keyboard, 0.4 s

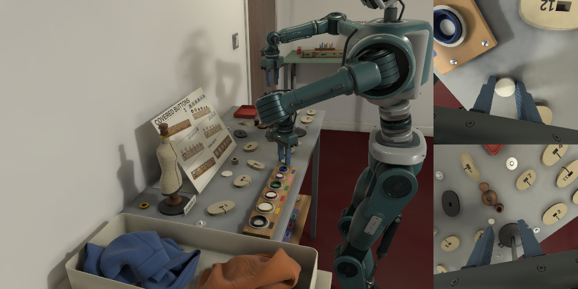R 232 447 1687, -1 100 0, 80 0 61, 38. L 218 649 1273, 0 100 0, -45 0 89, 31. Base. Camera 661, -3 40 91, 100 8 0

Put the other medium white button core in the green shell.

L> a7 r53 s21 x31
